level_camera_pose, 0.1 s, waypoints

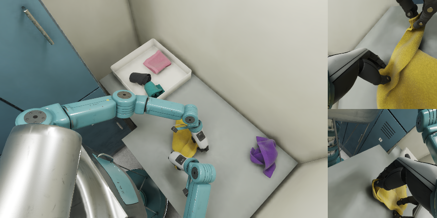R -2 877 139, -2 100 2, -73 -3 68, 0, tips 20 35 126, 21 50 125, 6 46 125. L 106 927 236, -4 100 6, -62 -7 78, 25, tips 15 -25 125, 21 -65 126, 4 -65 126. Base. Camera 1744, -6 90 43, 100 7 0
R499719285498600502427497568000t500500500i500500500m500500500 L526732309496600506438493578025t500500500i500500500m500500500 B500500500

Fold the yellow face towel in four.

R500719285497600503427496568000t499533486i498481490m498490494 L526733309495600506438492578010t500493499i500508500m500508500 B501500500
